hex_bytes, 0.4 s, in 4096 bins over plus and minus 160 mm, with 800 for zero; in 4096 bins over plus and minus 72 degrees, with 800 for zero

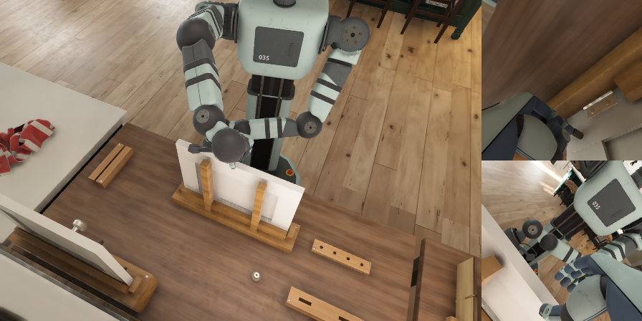R 13 669 484, -1 100 0, 34 0 94, 37, tips 12 15 104, 18 64 106, 4 64 105, -10 64 102. L -120 929 577, -42 21 -88, 22 -92 -33, 0, tips 18 -37 67, 15 -40 104, 5 -37 62, -8 -33 56. Base. Camera 1007, 3 81 58, 100 -4 0

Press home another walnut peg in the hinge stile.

7FE80F7FB80080080089E8008008008008008008008008008008008007FD80F87B800800800FFF8008008008008008008008008008008008007F78017FF
